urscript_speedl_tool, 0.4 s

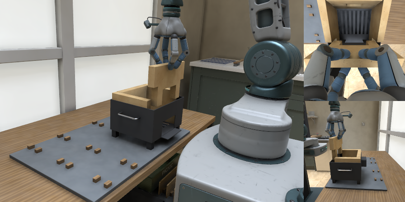R 66 117 873, 2 100 0, 98 -2 22, 33, tips 0 -26 155, 26 0 156, 0 26 156, -26 0 156. Camera 1156, 2 28 96, 100 -6 0

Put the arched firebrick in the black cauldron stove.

speedl(in_tool([-0.015, 0.004, 0.066, -0.07, 0.08, 0.02]), a=5)
rq_move(226)
set_thumb([0.000, -0.002, 0.003])
set_index([0.000, -0.003, 0.002])
set_middle([0.000, 0.000, -0.002])
set_ring([0.000, -0.003, -0.003])
